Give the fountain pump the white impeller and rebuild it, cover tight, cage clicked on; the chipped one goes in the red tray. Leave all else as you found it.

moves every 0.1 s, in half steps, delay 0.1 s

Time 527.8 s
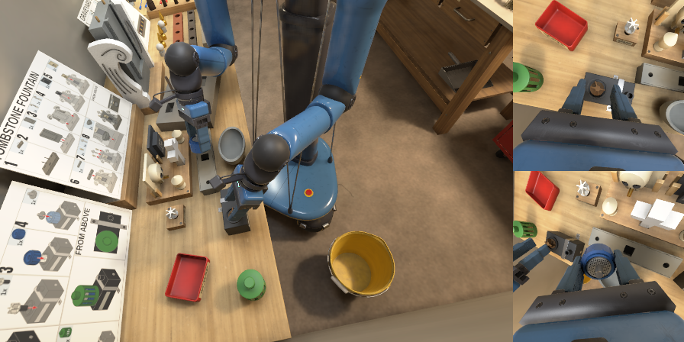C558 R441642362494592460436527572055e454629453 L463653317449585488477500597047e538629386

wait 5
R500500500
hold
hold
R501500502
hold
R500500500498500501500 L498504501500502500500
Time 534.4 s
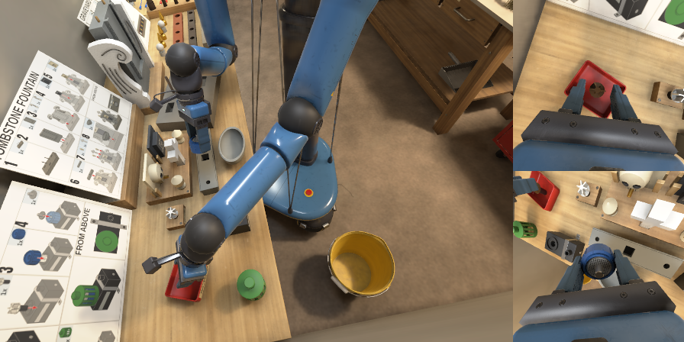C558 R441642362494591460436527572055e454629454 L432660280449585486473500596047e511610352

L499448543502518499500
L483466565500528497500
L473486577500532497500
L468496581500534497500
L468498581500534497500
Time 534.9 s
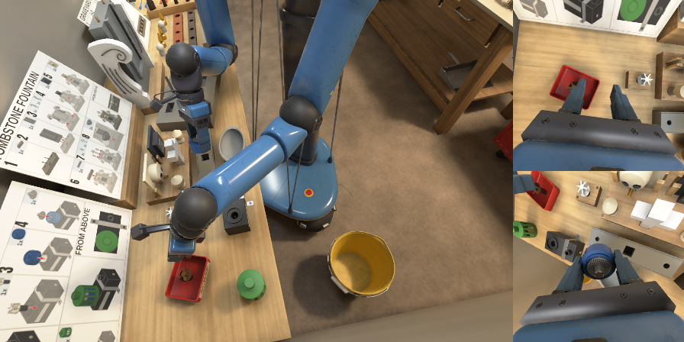C558 R441642362494591460436527572055e454629454 L427652298449586498498501600047e510613357

L469500580500534497500
L471500579502534499500
L471502576502534499500
L470518567500528497500
L473532555500522497500
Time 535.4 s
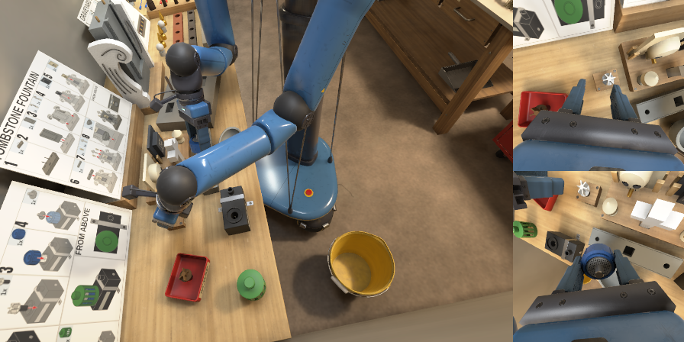C558 R441642362494591460436527572055e454629454 L419654318453587514528500596047e506613362

L479536533
L487530512500504500500
L495518504
hold
hold
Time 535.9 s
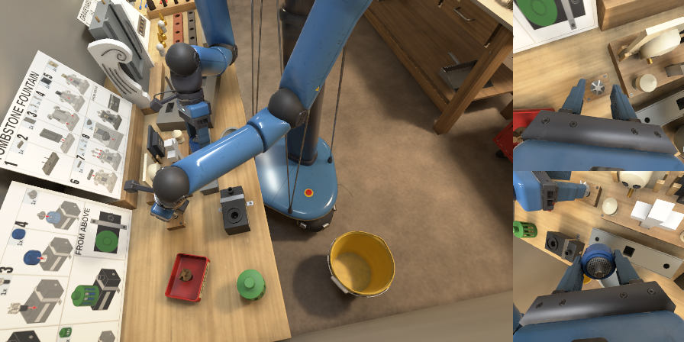C558 R441642362494591460436527572055e454629454 L415660323454587517534500594047e505613363

hold
hold
L495514504
L492526506
L492528503
L497524502500498500500
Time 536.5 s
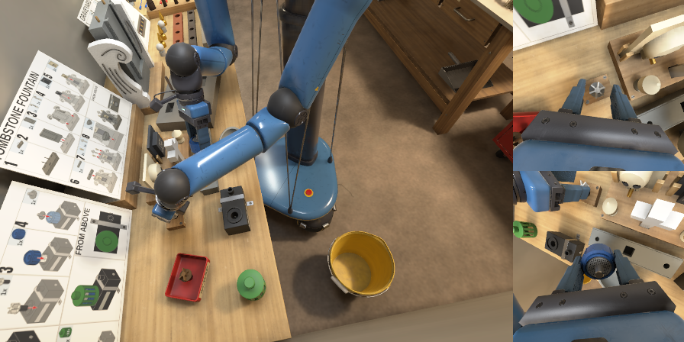C558 R441642362494591460436527572055e454629454 L414666324454587517534500594047e504612363

L500514500
hold
hold
L500500500500500500460
L500500500500500500460
L500498500498500501460
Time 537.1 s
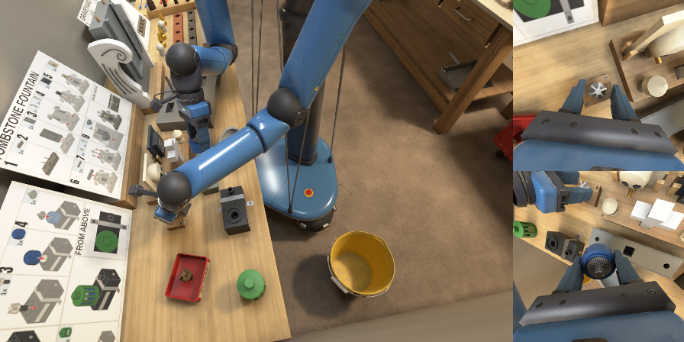C558 R441642362494591460436527572055e454629454 L414667323454587516533500594041e504612363

hold
L501500502500500500466
hold
hold
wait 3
L500484500
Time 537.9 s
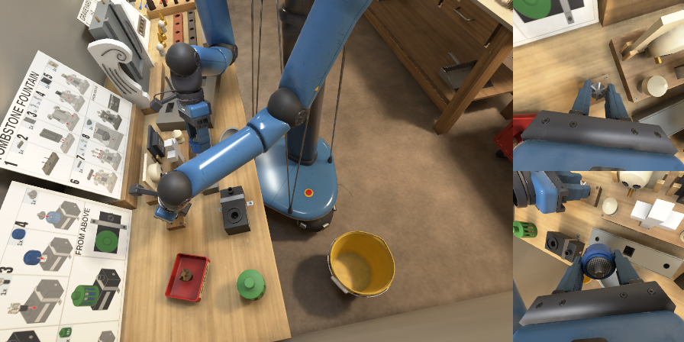C558 R441642362494591460436527572055e454629454 L414667324454587516533500594028e504613363

L500466500
L500446500
L503432500
L514422499500498500500
L532420496501492502500
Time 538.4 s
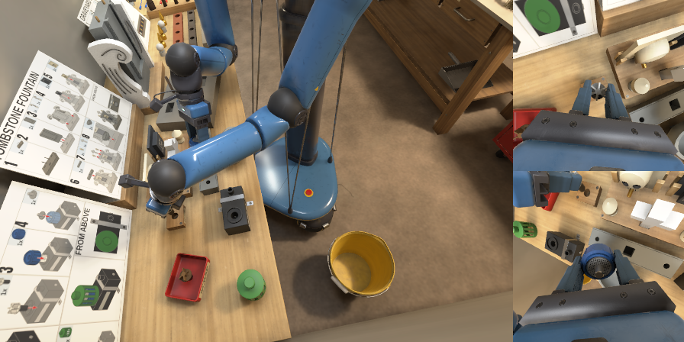C558 R441642362494591460436527572055e454629454 L415651323454587515532501595028e505613363

L561446492503484500500
R501498502 L589478489502480499500
L599494486500478500500
L601500488500476500500
L602502487502476499500
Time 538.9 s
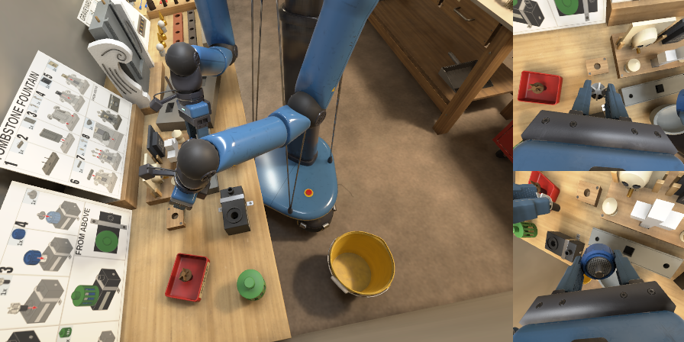C558 R441642362494591460436527572055e454629454 L438644320451587506514501599028e519621369

L601502488502476499500
L591504488502478499500
L579510489502480499500
L554522492499486498500
L529532496
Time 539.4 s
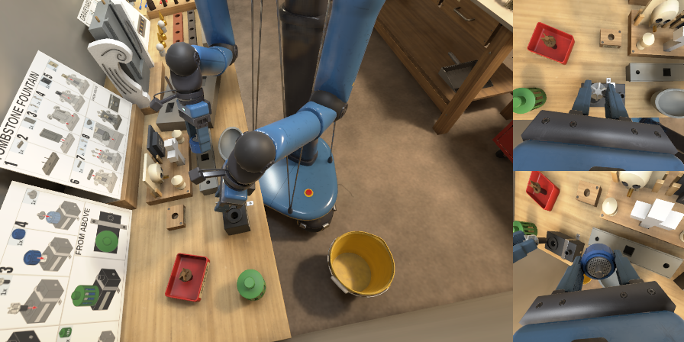C558 R441642362494591460436527572055e454629454 L460646318451587498495500600028e533627378

L512534499500498500500
L503532500
L500520500
hold
hold
